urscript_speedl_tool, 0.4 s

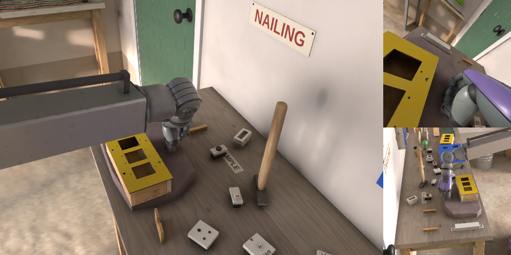R -37 561 621, 2 99 -14, -16 14 98, 0, tips 18 42 103, 21 51 102, 5 30 90, -9 30 73, -18 31 65. Base. Camera 601, 2 62 79, 100 -3 0

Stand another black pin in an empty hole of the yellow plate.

speedl(in_tool([0.003, 0.002, 0.016, 0.00, 0.01, 0.10]), a=5)
rq_move(255)
set_thumb([0.000, 0.000, 0.000])
set_index([0.000, 0.000, 0.000])
set_middle([0.000, 0.000, 0.000])
set_ring([0.000, 0.000, 0.000])
set_little([0.000, 0.000, 0.000])
set_base([0.000, 0.000, 0.000])
